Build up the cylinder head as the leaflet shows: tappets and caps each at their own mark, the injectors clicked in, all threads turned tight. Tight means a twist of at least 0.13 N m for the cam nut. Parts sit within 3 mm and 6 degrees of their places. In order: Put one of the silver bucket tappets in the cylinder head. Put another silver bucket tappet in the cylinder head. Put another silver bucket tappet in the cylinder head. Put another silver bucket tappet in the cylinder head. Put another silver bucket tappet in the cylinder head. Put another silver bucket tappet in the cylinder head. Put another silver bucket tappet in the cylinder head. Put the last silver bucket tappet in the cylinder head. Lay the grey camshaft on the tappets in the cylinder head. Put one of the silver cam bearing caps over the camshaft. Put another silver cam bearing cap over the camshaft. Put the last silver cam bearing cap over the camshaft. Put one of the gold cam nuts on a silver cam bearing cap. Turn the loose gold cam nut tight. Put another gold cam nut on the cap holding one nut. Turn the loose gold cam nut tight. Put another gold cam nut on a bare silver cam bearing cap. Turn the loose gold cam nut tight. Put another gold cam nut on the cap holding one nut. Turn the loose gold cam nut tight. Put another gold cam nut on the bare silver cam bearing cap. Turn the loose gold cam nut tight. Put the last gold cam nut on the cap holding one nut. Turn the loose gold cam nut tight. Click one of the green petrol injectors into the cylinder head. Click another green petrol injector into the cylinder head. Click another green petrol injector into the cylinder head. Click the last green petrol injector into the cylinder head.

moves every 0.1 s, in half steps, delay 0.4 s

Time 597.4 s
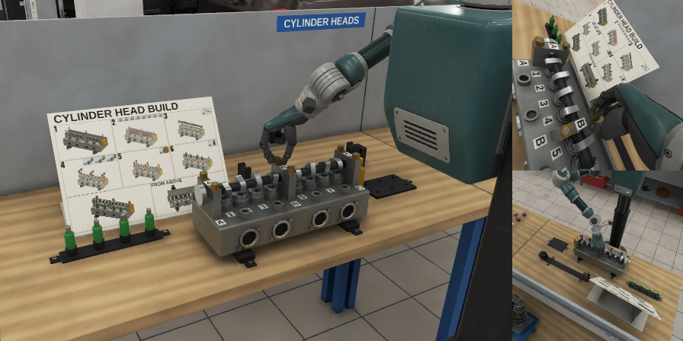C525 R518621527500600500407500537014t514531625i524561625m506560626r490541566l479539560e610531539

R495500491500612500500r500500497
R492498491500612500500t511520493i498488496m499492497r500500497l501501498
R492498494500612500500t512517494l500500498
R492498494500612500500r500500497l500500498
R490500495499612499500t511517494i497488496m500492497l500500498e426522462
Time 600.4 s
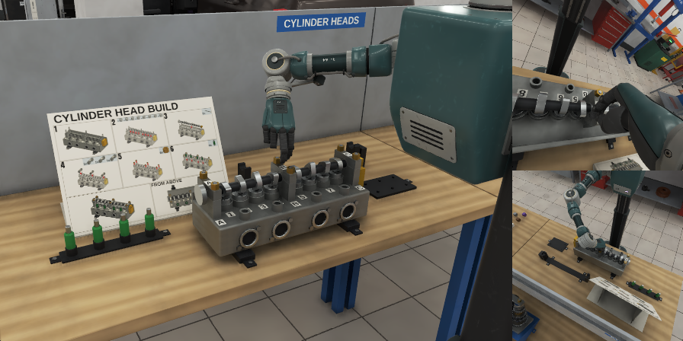C525 R522620528503600501503501400000t513555617i522547622m509559628r490543556l478542551e591558532

R493496493501442501500m500501501r500500502
R496498493501430501500m500499501
R495498494500426500500
R495500494501424499500m500499500
R496502496501426499500e453480473
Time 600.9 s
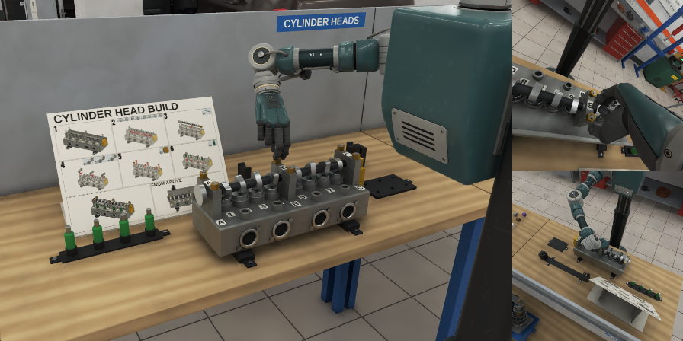C525 R517617527501600500526500403029t515525624i524569625m506570624r490540565l478539558e585556531

R499502496501428499500
R500504497500438500500
R502508496500448500500
R500512497501468501500
R500516497
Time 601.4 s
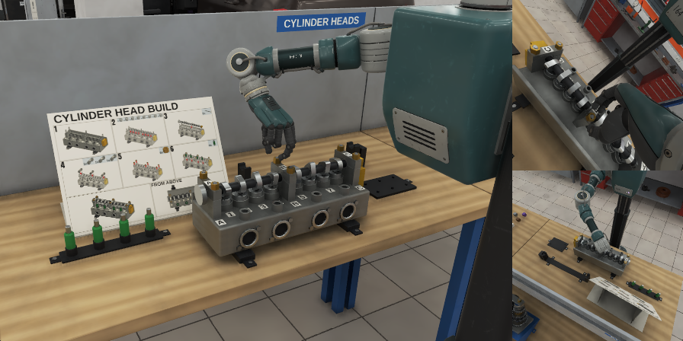C525 R517617527500600500579500438029t515524624i523569626m506569625r490540566l478539559e573552525

R500518497500498500500
R500516497
hold
hold
R503504494500502500500t500502500i500497500m500498500
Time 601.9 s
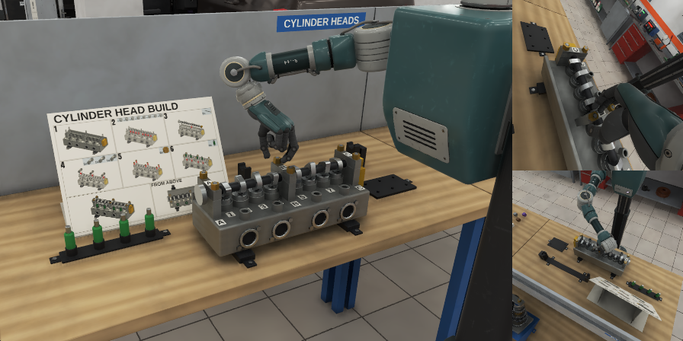C525 R517619527500600500594500465029t515524624i523569626m506569625r490540566l478539559e569551523

R503504492500504500500t500505500i500494500m500496500
R503502492500506500500
R500500494501508501500t500504500i500494500m500497501
R500500497501510501500t500504500i500494500m500497501
R500500497500516500500t500504500i500494500m500497501
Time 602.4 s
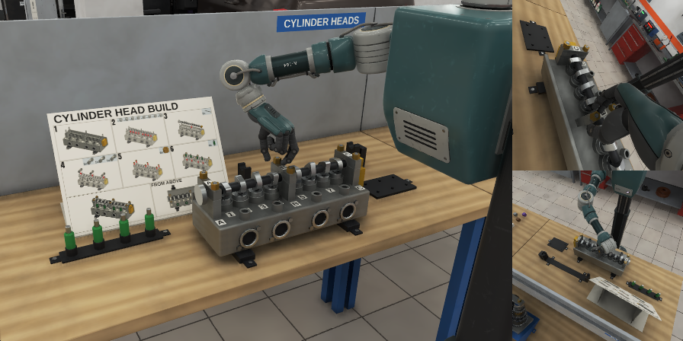C525 R518621527500600500594500465027t515525624i523567626m506567624r490540566l478539559e569552522

R500502497500532500500t500504500i500499499m500496500
R499502499500550500500t500499500i500500499m500495500
R499502499500574500500
R500500500500594500500m500496501
R500500500499606501500t500501500m500501501
